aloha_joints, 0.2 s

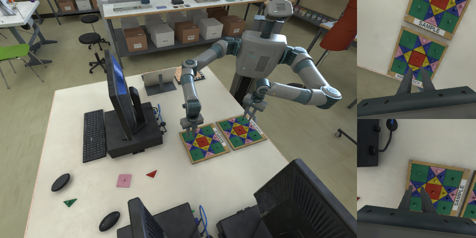R joints 89 29 -91 56 -90 88 -13, 781 -302 89, 0 1 -100, -64 77 1, 26. L joints 90 19 -84 103 91 -95 63, 554 17 141, -1 0 -100, -36 -93 1, 26. Torso joints 583. Base. Camera 1377 -174 959, -61 -22 -76, -34 94 0
[1.567, 0.334, -1.472, 1.806, 1.593, -1.662, 1.102, 0.20, 1.554, 0.514, -1.585, 0.971, -1.567, 1.535, -0.234, 0.20, 0.583, 0.000, 0.000, 0.000]

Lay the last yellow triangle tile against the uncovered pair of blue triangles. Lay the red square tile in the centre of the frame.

[1.595, 0.380, -1.444, 1.884, 1.641, -1.691, 1.139, 0.20, 1.554, 0.514, -1.585, 0.970, -1.567, 1.535, -0.235, 0.20, 0.583, 0.000, 0.000, 0.000]
